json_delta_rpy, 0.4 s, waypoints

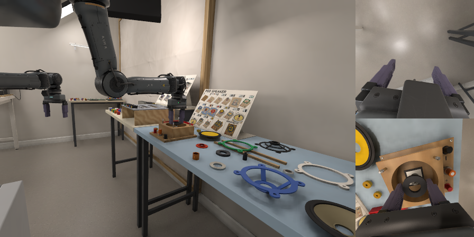R 368 -534 879, 0 0 -100, -54 84 0, 57. L 428 180 874, 0 0 -100, 0 -100 0, 94. Camera -510 -545 1055, 98 0 -18, 1 -100 4

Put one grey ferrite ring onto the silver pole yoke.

{"right": {"position": {"x": -2.0, "y": -0.3, "z": -7.9}, "grip": 0.50}, "left": {"position": {"x": 0.0, "y": -0.1, "z": 0.0}}}
